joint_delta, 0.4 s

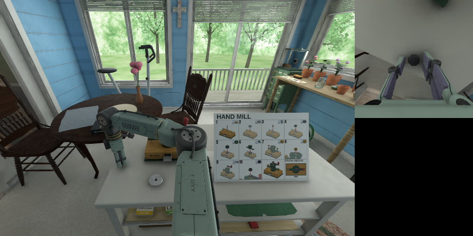R joints 4 98 -91 80 98 -90 -52, 707 349 24, 0 1 -100, -79 -61 0, 42. Torso joints 596. Base. Camera 246 11 551, 86 10 -50, 12 -99 0

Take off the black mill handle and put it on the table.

R532552540486544455513500
